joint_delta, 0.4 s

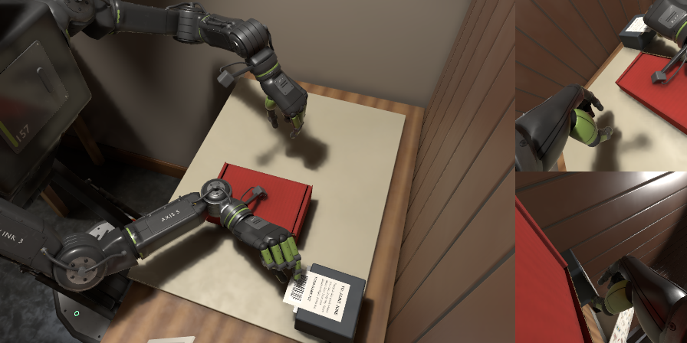R joints 41 -2 -64 64 -56 -82 69, 629 -52 97, 61 -58 -54, 68 2 74, 12, tips 15 28 124, 15 65 125, 6 43 74, -10 41 64, -22 41 57. L joints 36 49 -27 110 51 -79 17, 510 264 149, 1 0 -100, -95 30 -1, 21, tips 15 -21 124, 16 -72 125, 7 -44 75, -10 -40 66, -21 -39 60. Torso joints 436. Base. Camera 710 -359 895, -23 53 -81, 93 36 -3

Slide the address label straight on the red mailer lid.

R513501483491518494510503t500498500i499501501m500500499r500500502l501499502 L501500500500500499500501t500500500i500500500m500500500r500500500l500500500 B500500500
